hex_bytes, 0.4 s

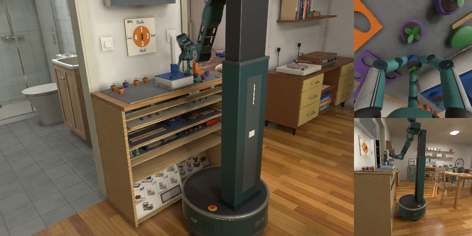R 41 442 1956, -5 99 -11, -40 -12 -91, 35, tips 0 -23 153, 23 13 153, -24 14 153. Base. Camera 1307, -2 37 93, 100 4 0

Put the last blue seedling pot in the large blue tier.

7FF80B7A7800800800DE980084A7E07947BD7D083B7E27E0800800800
